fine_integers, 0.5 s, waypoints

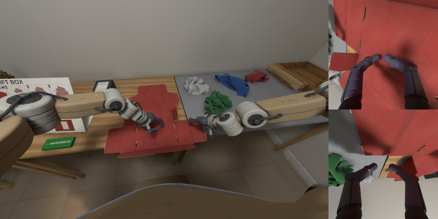R 428 -229 853, 64 19 -74, -12 98 14, 27, tips 0 -22 146, 0 21 147. L 411 -18 819, 4 -52 -85, -35 79 -50, 8, tips 0 9 142, 0 -16 146. Base. Head -7 51. Camera 96 -9 1373, 63 -8 -78, -12 -99 0
42794,-22899,85263,-845,24222,2263,2668,0,-2200,14569,0,2128,14673,41146,-1761,81860,5474,-29206,8275,766,0,874,14236,0,-1553,14617,0,0,0,-1233,8843

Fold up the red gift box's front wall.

32426,-17816,91293,-3172,21765,8962,1074,0,-1417,14568,0,1203,14676,41145,-1928,81262,5493,-29219,8241,2293,0,2456,14863,0,-1548,14623,-4,-58,6,-1233,8846
